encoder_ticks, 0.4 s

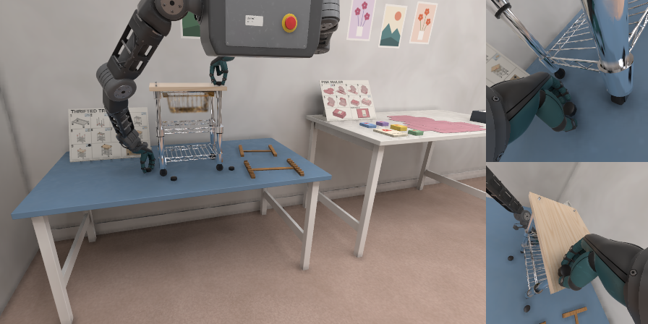R joints 75 36 -86 123 52 -65 44, 428 18 442, 0 -1 -100, 69 73 0, 22, tips 15 27 124, 24 63 125, 6 64 125, -10 43 55. L joints 26 38 -59 46 115 -20 -71, 508 370 19, 0 -1 -100, -87 50 -1, 43, tips 15 -18 124, 23 -76 125, 6 -75 125, -10 -40 66. Torso joints 445. Base. Camera -856 325 529, 89 -30 -34, -31 -95 2
2900,2459,1075,3445,2643,1306,2549,22,15,27,124,24,63,125,6,64,125,-10,43,55,2345,2481,1372,2566,3358,1817,1244,43,15,-18,124,23,-76,125,6,-75,125,-10,-40,66,445,0,0,2048

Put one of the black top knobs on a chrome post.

2886,2408,1082,3463,2534,1144,2793,7,18,43,120,22,54,122,6,56,122,-10,43,55,2345,2481,1371,2567,3358,1817,1244,43,15,-18,124,23,-75,125,6,-76,125,-10,-40,66,445,0,0,2048
